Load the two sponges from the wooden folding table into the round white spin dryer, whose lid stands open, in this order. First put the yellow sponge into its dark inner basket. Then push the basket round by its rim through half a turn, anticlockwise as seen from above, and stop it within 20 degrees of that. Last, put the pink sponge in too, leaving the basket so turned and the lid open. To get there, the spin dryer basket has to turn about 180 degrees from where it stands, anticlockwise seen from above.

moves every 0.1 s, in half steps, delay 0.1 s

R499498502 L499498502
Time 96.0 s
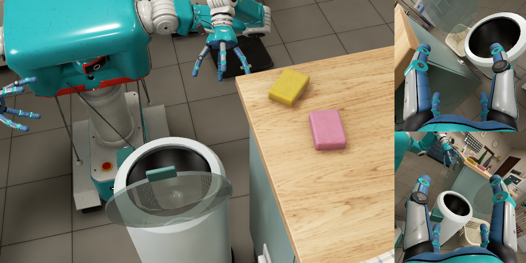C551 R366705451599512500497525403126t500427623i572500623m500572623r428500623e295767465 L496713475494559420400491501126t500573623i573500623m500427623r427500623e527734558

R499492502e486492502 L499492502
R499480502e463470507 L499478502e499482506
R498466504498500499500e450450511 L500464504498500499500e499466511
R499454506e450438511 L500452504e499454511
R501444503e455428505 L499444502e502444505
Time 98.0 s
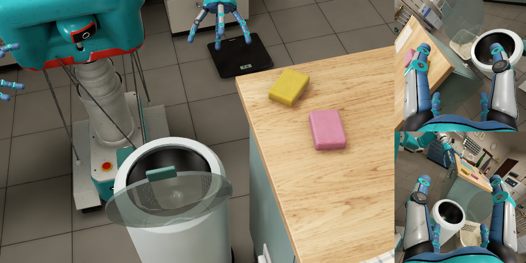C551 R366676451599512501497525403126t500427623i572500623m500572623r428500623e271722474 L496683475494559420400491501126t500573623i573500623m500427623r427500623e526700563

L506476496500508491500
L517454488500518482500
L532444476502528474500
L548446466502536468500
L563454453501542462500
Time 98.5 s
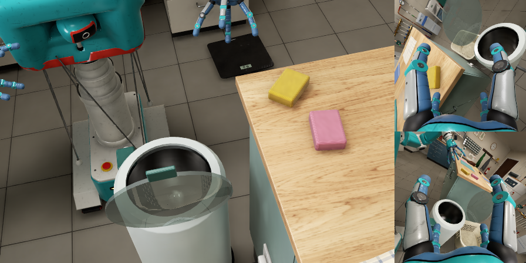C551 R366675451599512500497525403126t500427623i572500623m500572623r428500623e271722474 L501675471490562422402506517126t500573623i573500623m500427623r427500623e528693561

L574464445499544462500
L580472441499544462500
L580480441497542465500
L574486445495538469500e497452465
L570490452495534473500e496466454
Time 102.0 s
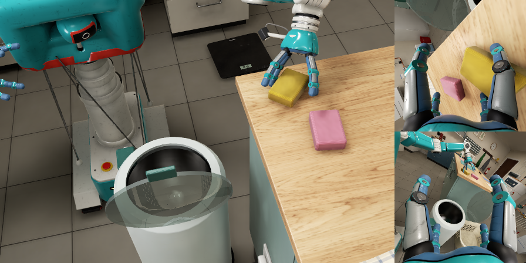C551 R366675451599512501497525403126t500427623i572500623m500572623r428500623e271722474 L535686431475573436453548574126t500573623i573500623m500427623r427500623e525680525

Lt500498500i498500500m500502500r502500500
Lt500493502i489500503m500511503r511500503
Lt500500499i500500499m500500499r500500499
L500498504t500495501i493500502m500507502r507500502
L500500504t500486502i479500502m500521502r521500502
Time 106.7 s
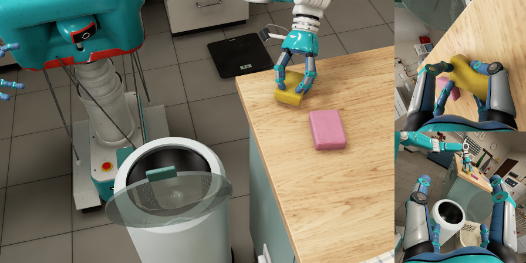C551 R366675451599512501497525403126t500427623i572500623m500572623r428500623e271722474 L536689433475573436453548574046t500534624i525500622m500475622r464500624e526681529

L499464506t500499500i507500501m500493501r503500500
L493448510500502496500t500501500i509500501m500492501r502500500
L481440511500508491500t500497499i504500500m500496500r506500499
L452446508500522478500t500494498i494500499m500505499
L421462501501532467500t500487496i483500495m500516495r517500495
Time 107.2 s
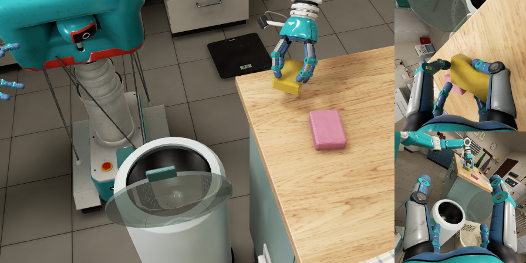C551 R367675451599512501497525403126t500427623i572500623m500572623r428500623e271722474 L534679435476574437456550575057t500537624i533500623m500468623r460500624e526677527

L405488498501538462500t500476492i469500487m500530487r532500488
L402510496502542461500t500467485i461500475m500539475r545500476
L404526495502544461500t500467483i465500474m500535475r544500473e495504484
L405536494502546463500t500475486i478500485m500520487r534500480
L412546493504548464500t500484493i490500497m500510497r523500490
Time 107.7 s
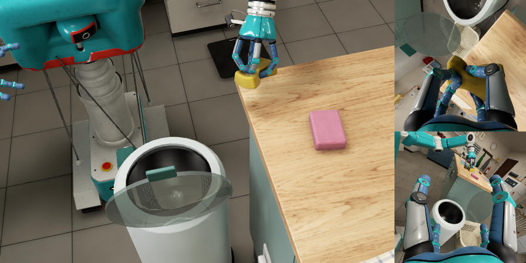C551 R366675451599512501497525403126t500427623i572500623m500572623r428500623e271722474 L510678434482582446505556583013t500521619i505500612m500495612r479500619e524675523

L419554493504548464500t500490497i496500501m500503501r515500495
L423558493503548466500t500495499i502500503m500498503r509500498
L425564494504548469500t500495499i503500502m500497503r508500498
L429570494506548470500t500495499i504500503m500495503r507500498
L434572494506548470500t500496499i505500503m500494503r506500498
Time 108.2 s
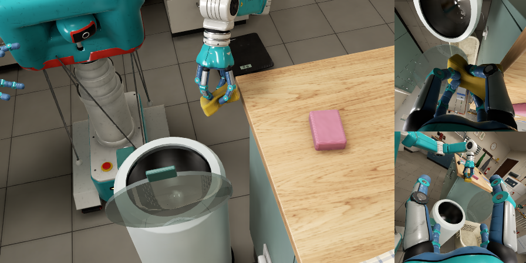C551 R366675451599512501497525403126t500427623i572500623m500572623r428500623e271722474 L487694432488589456558542570019t500524622i509500617m500492617r474500622e521680514

L436576495508550470500t500496499i505500503m500494503r506500499
L437576496509550473500t500496499i505500503m500495503r506500499
L439576497508550475500i505500503m500495503r506500499
L442574496507548477500t500495499m500496502
L446570496508544479500i504500501r507500498
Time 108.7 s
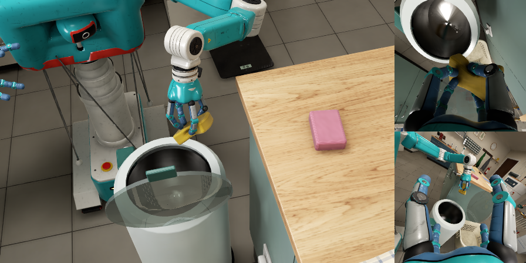C551 R366675451599512500497525403126t500427623i572500623m500572623r428500623e271722474 L470716431494594467592517535029t500528624i514500621m500485621r468500624e514688504

L453564497509540482500t500495499m500497501
L459554498507534486500r507500498
L463544498505530489500t500495498
L470536498504526491500
L476528499504520493500
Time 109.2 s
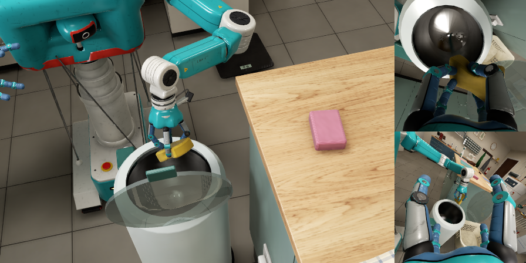C551 R366675451599512500497525403126t500427623i572500623m500572623r428500623e271722474 L458732430499597475600502503033t500529625i517500622m500482622r466500624e506694496

L487514500503510495500i502500501r508500499
hold
hold
hold
L498522499504500502500
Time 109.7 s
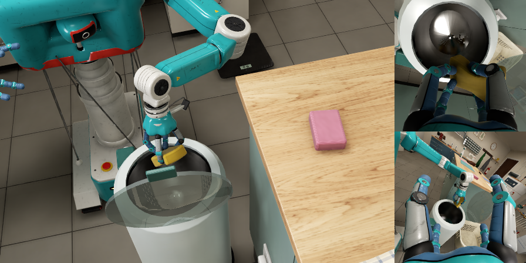C551 R366675451599512501497525403126t500427623i572500623m500572623r428500623e271722474 L454737430501598478599497490034t500529624i518500622m500482623r465500625e503696494

L495548496508500502500
L495570493511500501500
L493582492511500501500
L490594493512500503500
L489598490512500503500m500499500
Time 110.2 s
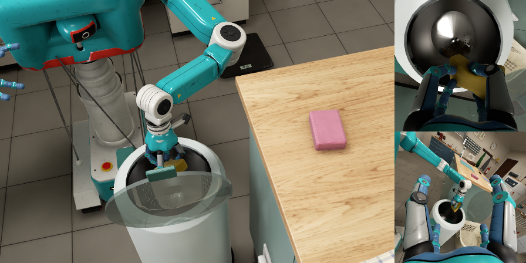C551 R366675451599512500497525403126t500427623i572500623m500572623r428500623e271722474 L453752429500599486599498490034t500529624i518500623m500482623r464500625e499702492

L488604492510500503500
L487602491507500504500
L487602491505500503500
L487600491504500502500
L487600491504500502500
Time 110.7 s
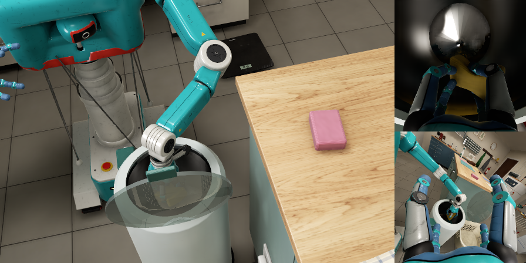C551 R367675451599512500497525403126t500427623i572500623m500572623r428500623e271722474 L450778426497600495599502490035t500529624i518500623m500481623r464500625e488715490

L487596491501500503500
L487590494
L489580495499498502500
L489566495498498504500
L489556495
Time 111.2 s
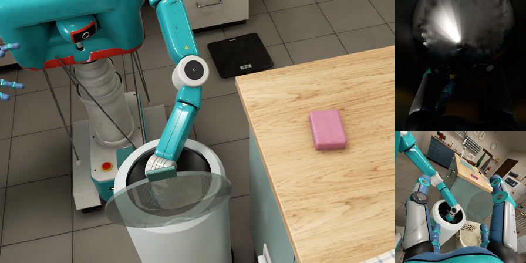C551 R366675451599512500497525403126t500427623i572500623m500572623r428500623e271722474 L446807424495600497599505489035t500529624i518500623m500481623r464500625e470724489

L493540496
L494528499e427492484
L496520503e427486486
L498508504e453492492
Le485498499
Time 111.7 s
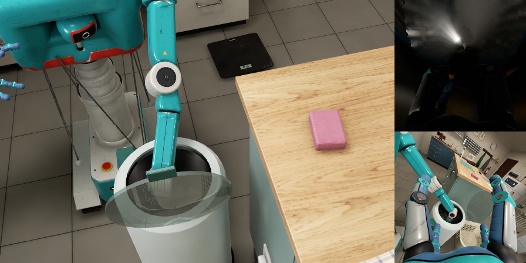C551 R366675451599512500497525403126t500427623i572500623m500572623r428500623e271722474 L444818423494600497599506489035t500529624i518500622m500481622r464500625e451724485

hold
hold
hold
Lt500496499i503500501m500498501r508500498
Lt500506501i514500503m500486503r499500500
Lt500520500i530500502m500471502r486500499
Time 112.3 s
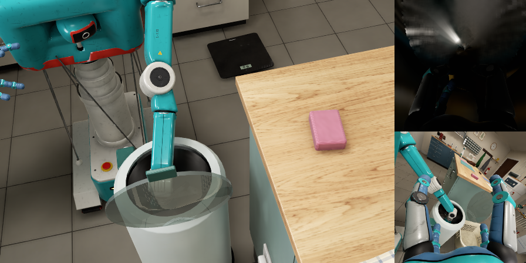C551 R366675451599512501497525403126t500427623i572500623m500572623r428500623e271722474 L444818423494600496599506489035t500529624i518500622m500481622r464500625e448723485

Lt500525499i536500501m500465501r481500499
Lt500521497i533500498m500469498r483500498
Lt500515497i517500498m500483498r488500498
Lt500506499i506500499m500493499r494500499
Lt500499501m500499500r499500500
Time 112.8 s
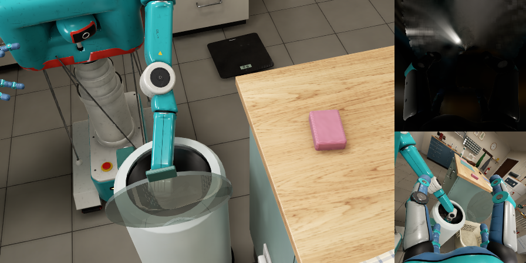C551 R366675451599512501497525403126t500427623i572500623m500572623r428500623e271722474 L444818423494600497599506489098t500557623i555500624m500445623r444500623e448724485

L501492498t500497501m500499500e519504503
L502480496499500502500
L503470499r501500500
L505462503t500501500i502500500m500498500r499500500
L504446502
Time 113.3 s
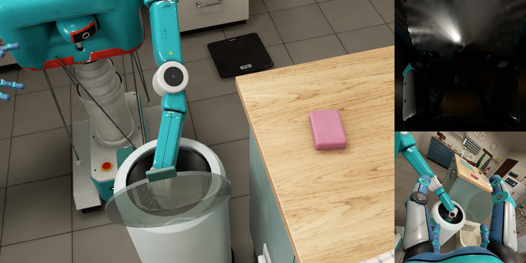C551 R367675451599512501497525403126t500427623i572500623m500572623r428500623e271722474 L444815423493600496599506490100t500557623i556500623m500443623r443500623e460725487

L505430504t500505500i506500500m500495500r495500500
L505418503499500502500t500510500i511500500m500490500r490500500
L506412501496500503500t500505500i505500500m500496500r496500500
L506416501496502503500t500510500i510500500m500490500r490500500e556468503
L505426503498502504500t500508500i508500500m500492500r492500500e544468501
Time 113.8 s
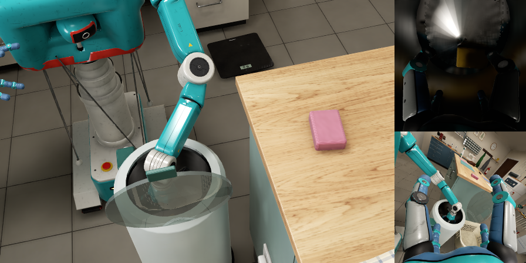C551 R366675451599512501497525403126t500427623i572500623m500572623r428500623e271722474 L446797423493600495599507490116t500565623i565500624m500435624r436500623e478721489

L506434501498500504500
L506442501496500505500
L506454501
L503462499498500504500
L487478489
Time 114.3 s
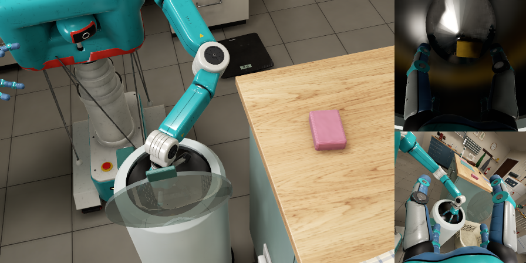C551 R367675451599512501497525403126t500427623i572500623m500572623r428500623e271722474 L447781423490599492599509489126t500573623i573500624m500427623r427500623e488714490

L478492482
L478496482
L484496488
hold
hold
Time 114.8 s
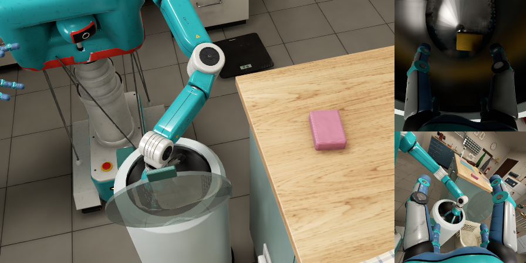C551 R366675451599512500497525403126t500427623i572500623m500572623r428500623e271722474 L443778420489599492599510489126t500573623i573500624m500428624r428500623e484713487

hold
L498498495500492500500m500498499
L498498490500486500500r498500499
L501496489500480500500m500497498
L506496487500472500500m500495498
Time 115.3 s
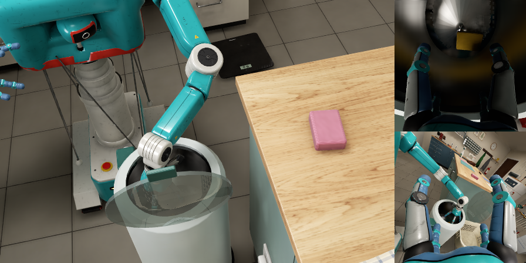C551 R367675451599512500497525403126t500427623i572500623m500572623r428500623e271722474 L443778419489599491599510495126t500573623i573500624m500430624r430500624e483713486

L509496487500470500500m500493497r495500498
L510496489500470500500m500492497
L510496489500470500500m500491496r493500497
L510496489500470500500r492500497
L510496489497470501500m500490496
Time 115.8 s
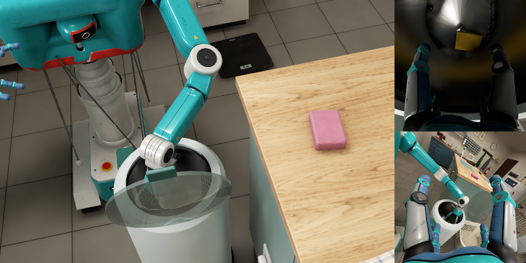C551 R367675451599512500497525403126t500427623i572500623m500572623r428500623e271722474 L446778416492599490598510518126t500573623i573500624m500432625r431500625e482713486

L512496488497470501500m500489496r490500496
L515496487500470500500m500487495
L515496487500468500500r488500495
L514498489500468500500m500486494
L516498490500468500500m500485493r486500494
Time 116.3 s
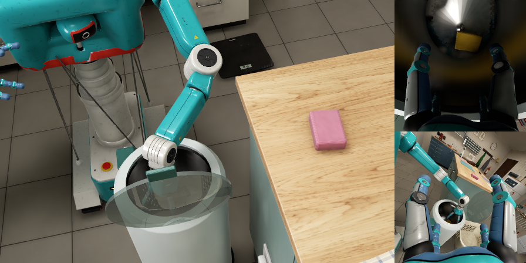C551 R366675452599512500497525403126t500427623i572500623m500572623r428500623e271722474 L450778415495599488588510546126t500573623i573500624m500432625r432500625e482714487

L519498489500468500500m500484492r485500493
L519498489498468499500m500483492r485500493
L521498490498468499500m500482491r484500492
L521498490500468500500m500481491r483500492
L520498492500468500500m500480491r482500491
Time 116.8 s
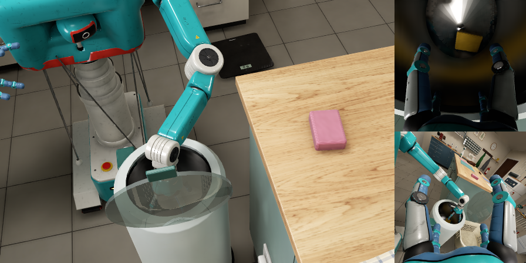C551 R366675452599512501497525403126t500427623i572500623m500572623r428500623e271722474 L453778414499599486573510568126t500573623i573500624m500432625r432500625e483714487

L521498493500466500500m500479490r481500491
L521498493500466500500m500478489r480500490
L524498492501468498500r479500490
L526498493501468498500m500476486r479500489
L525500494499466497500m500475485
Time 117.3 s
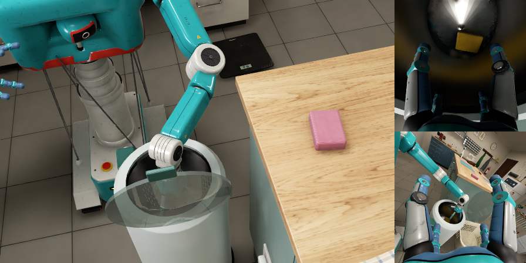C551 R366675452599512500497525403126t500427623i572500623m500572623r428500623e271722474 L457778415502599487552510585126t500573623i573500624m500433627r432500625e484715488

L527500495499466497500m500474484r477500487e503494499
L529500496501466498500m500473482r477500486
L529500496501466498500m500472481r476500485
L530500497499466497500m500473481r476500484
L531500500500466496500m500475482r475500483
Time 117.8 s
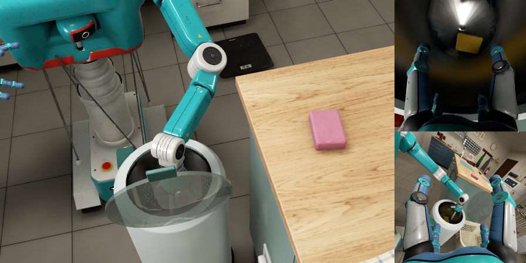C551 R366675452599512500497525403126t500427623i572500623m500572623r428500623e271722474 L460778417505599488527510596126t500573623i573500624m500433627r431500626e486715489

L531500500502464496500m500477483r475500482
L531500500502464496500m500479484
L532498502502466496500
L533498505499466497500m500478489r475500486
L533496505499466497500m500476490
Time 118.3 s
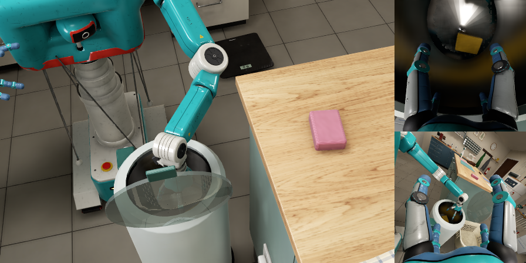C551 R366675452599512501497525403126t500427623i572500623m500572623r428500623e271722474 L463778419508599491499509600126t500573623i573500624m500433621r430500621e486716490

L532496507499466497500m500475490r474500487
L532496507499466497500m500474490
L533498510502466496500m500473488r474500486
L534498512502466496500m500472487
L534500512502466496500m500472486r474500485
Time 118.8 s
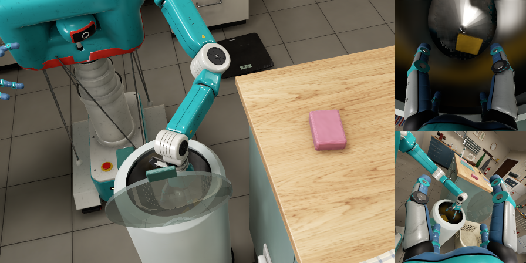C551 R366675452599512501497525403126t500427623i572500623m500572623r428500623e271722474 L465778422510599493472510596126t500573623i573500624m500433623r429500623e488718492

L534500512502466496500m500471485r473500485
L533500514503466495500m500471484
L533502514504464495500m500470482
L532502516504464497500
L533502519502466496500m500469480r473500482
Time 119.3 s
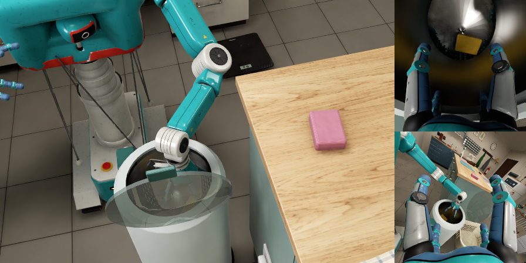C551 R366675452599512501497525403126t500427623i572500623m500572623r428500623e271722474 L466778425511599496448509585126t500573623i573500624m500432625r429500625e489720494

L533504519503466495500m500468480
L531504519504464495500m500468479e512500508
L531504519504464495500m500467478r472500481
L530504521504464495500m500466478
L529504523504464495500m500466477
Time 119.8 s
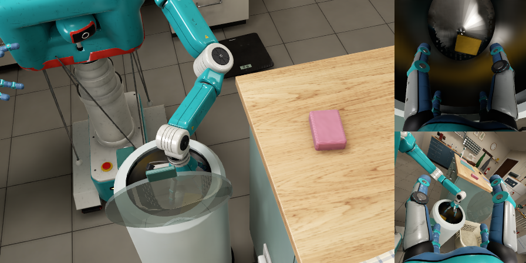C551 R366676451599512501497525403126t500427623i572500623m500572623r428500623e271722474 L466778429511599499427509567126t500573623i573500624m500432625r429500625e490721496

L529504523504464495500m500465476r472500480
L527504522504464495500m500465475
L526504524506464496500r472500480
L525504526506464496500m500464474r472500479
L525504526507464495500r473500480
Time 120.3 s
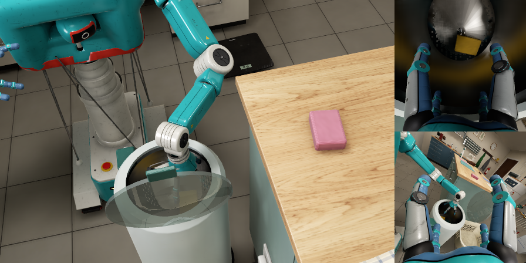C551 R366676451599512501497525403126t500427623i572500623m500572623r428500623e271722474 L465777433511599502411508545126t500573623i573500624m500431625r428500625e490724498

L524504528507464495500r474500481
L523504527506466496500r476500482
L522504528506466496500m500466475r478500483
L520504528507464495500r479500484
L521506526507468495500m500467476r481500485
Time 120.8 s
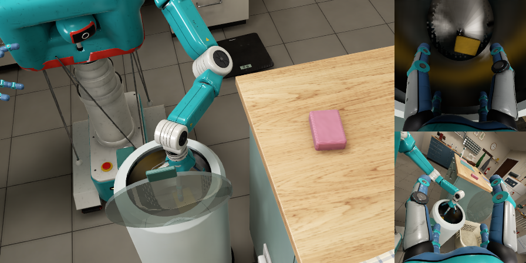C551 R366676451599512501497525403126t500427623i572500623m500572623r428500623e271722474 L463777436509599505402508519126t500573623i573500624m500431625r428500625e489727500

L522506524507476495500r483500486
L525506521506484496500m500468477r485500487
Lm500468478
Lm500469478
L526506515m500469479r484500493
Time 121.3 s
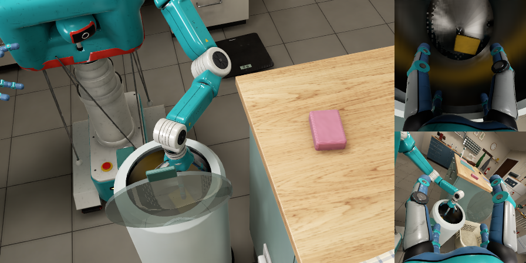C551 R366676451599512501497525403126t500427623i572500623m500572623r428500623e271722474 L462777438508599507400508505126t500573623i573500624m500432626r429500620e488728501

L522504513m500470480
L512492503504496497500m500471480r483500494
L498474490501496498500m500472481
L486444482491496500500m500474482r484500495
L482420482483498503500m500481485r491500497e512478490
